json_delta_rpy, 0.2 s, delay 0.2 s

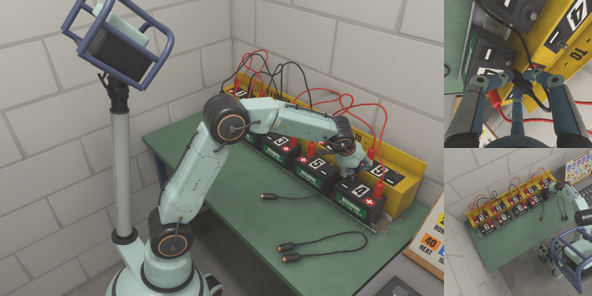R 597 -168 169, 56 1 -83, 83 -1 56, 20, tips 0 -17 146, 16 8 145, -17 8 145. Base. Camera -265 -626 949, 45 65 -61, 80 -60 -5

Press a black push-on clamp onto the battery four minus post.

{"arm": {"grip": 0.04, "thumb": {"thumb_x": 0.0, "thumb_y": -3.0, "thumb_z": 1.0}, "index": {"index_x": 8.8, "index_y": 2.4, "index_z": 8.0}, "middle": {"middle_x": -9.0, "middle_y": 4.0, "middle_z": 8.0}}}
